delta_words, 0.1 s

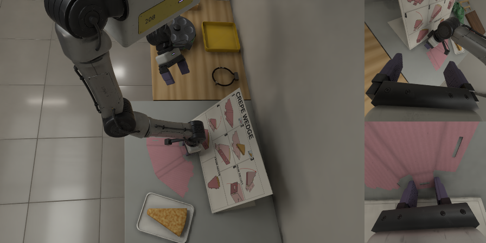R 195 1178 452, 0 100 0, -32 0 95, 39. L 115 946 665, 50 59 -64, -60 -29 -74, 94. Base. Camera 1190, 13 89 44, 99 -14 0

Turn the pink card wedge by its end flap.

R left 3 up 1 away 3 cw 1 close 39 L right 0 B500500500
